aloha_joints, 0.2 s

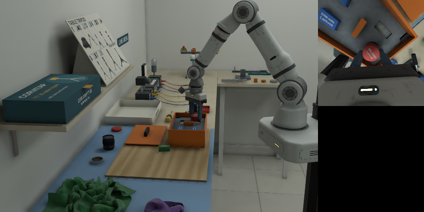R joints 37 28 119 0 33 -63, 423 -274 104, 0 0 -100, 44 -90 0, 50. Torso joints 512. Base. Camera 923 1564 743, -16 -94 -29, -98 17 -2
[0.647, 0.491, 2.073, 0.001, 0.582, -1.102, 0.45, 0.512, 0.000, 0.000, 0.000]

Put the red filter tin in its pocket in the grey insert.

[0.647, 0.498, 2.074, 0.001, 0.575, -1.102, 0.37, 0.512, 0.000, 0.000, 0.000]
